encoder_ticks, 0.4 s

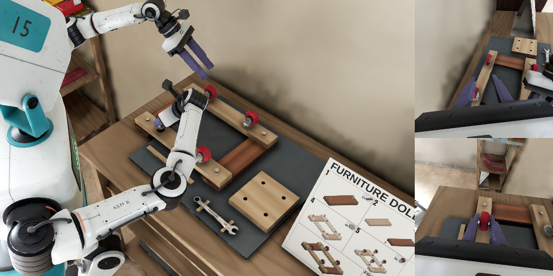R joints 79 -15 -79 52 -73 70 -58, 405 271 92, -31 58 -75, 89 47 0, 28. L joints 84 69 -65 95 -84 69 -10, 582 323 226, 54 -38 -75, -58 -82 0, 48. Torso joints 296. Base. Camera 250 -740 1076, 21 66 -73, 96 -29 1
2951,1879,1152,2637,1220,2845,1392,28,3008,2832,1313,3127,1097,2835,1936,48,296,0,0,2048

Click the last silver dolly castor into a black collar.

2948,1881,1150,2639,1218,2844,1391,18,3008,2832,1313,3127,1097,2836,1936,48,296,0,0,2048
